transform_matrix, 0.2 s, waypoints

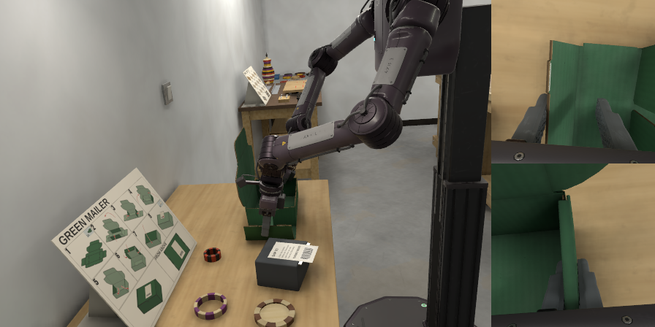R 501 -120 24, 51 1 -86, 1 -100 0, 9. L 480 204 52, 19 -6 -98, 0 -100 6, 48. Base. Camera 301 1273 639, 19 -92 -33, -98 -16 -11
right matrix: 0.858 0.012 0.514 0.501 0.010 -1.000 0.007 -0.120 0.514 -0.001 -0.858 0.024; gripper: 0.009
left matrix: 0.981 0.003 0.194 0.480 0.014 -0.998 -0.057 0.204 0.193 0.059 -0.979 0.052; gripper: 0.048
base: 0.000 0.000 0.000

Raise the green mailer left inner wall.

right matrix: 0.853 0.010 0.521 0.498 0.010 -1.000 0.003 -0.125 0.521 0.003 -0.854 0.011; gripper: 0.000
left matrix: 0.967 0.009 0.254 0.480 0.014 -1.000 -0.016 0.200 0.254 0.020 -0.967 0.052; gripper: 0.008
